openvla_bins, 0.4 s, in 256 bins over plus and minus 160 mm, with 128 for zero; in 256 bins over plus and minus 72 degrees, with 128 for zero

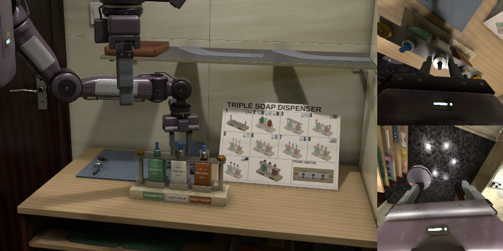R -104 -59 868, -1 96 28, 16 28 -95, 110. L -26 83 1737, 0 96 27, 97 -6 23, 42. Base. Camera 721, 1 -96 -28

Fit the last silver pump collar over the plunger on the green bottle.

128 128 128 128 128 128 255 128 108 123 128 128 128 96 128 128 128
